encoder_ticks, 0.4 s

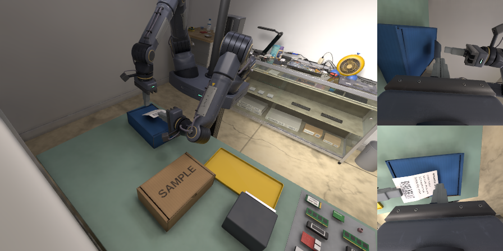R joints -44 52 -34 89 10 51 23, 496 -42 957, 0 0 -100, -17 -98 0, 0. L joints 3 64 -17 77 -117 -88 125, 514 69 952, -17 -96 -22, -4 -22 98, 0. Torso joints 567. Base. Camera 959 497 1405, -66 -42 -63, -60 80 10
1553,2643,1661,3060,2157,2630,2310,0,2084,2774,1855,2923,721,1044,3475,0,567,0,0,2048

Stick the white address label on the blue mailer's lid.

1556,2671,1655,3065,2181,2603,2293,0,2081,2823,1864,2917,736,1073,3445,0,567,0,0,2048
